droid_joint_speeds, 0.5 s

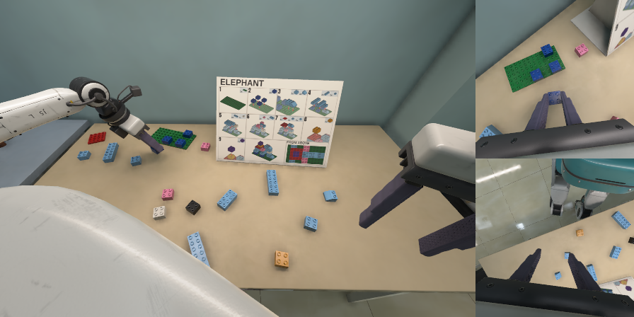R joints 107 37 -83 118 -69 99 -96, 349 -120 233, 0 0 -100, 0 100 0, 70. L joints 120 103 -123 103 -96 68 -2, 399 544 65, 34 -3 -94, -8 -100 1, 30. Torso joints 294. Base. Head 30 47. Camera 139 40 503, 60 34 -73, 50 -87 0

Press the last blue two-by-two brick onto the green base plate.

[0.00, 0.00, 0.00, 0.00, 0.00, 0.00, 0.00, 0.45, -0.36, -0.80, 0.02, -0.86, 0.36, -0.32, 0.28, 1.00, 0.002, 0.000, 0.000, 0.000, 0.00, 0.00]
